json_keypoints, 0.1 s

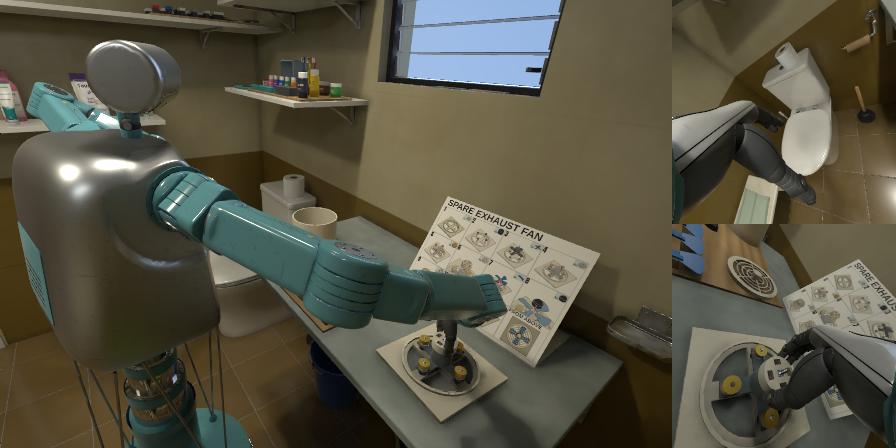R 418 -582 81, 0 0 -100, 86 50 0, 52, tips 16 12 124, 24 79 125, 7 79 125. L 365 446 157, 0 0 -100, -91 -42 0, 96, tips 15 12 123, 21 -106 124, 4 -106 125. Base. Camera -194 -767 627, 69 59 -42, 66 -75 4
{"right": {"points": [417.4, -581.5, 200.6, 386.8, -599.7, 80.5, 448.9, -563.4, 80.7], "thumb": [15.5, 12.3, 124.5], "index": [24.2, 79.4, 125.3], "middle": [6.6, 79.0, 125.4]}, "left": {"points": [365.2, 446.6, 276.7, 312.9, 421.7, 156.7, 418.0, 470.9, 156.7], "thumb": [15.2, 11.9, 123.1], "index": [21.2, -105.6, 124.3], "middle": [4.1, -106.2, 125.3]}, "base": [0.0, 0.0, 0.000]}

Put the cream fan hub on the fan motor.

{"right": {"points": [417.4, -581.5, 211.1, 383.1, -601.8, 90.9, 452.6, -561.3, 91.2], "thumb": [15.5, 8.5, 124.5], "index": [24.2, 84.1, 125.3], "middle": [6.6, 84.7, 125.3]}}
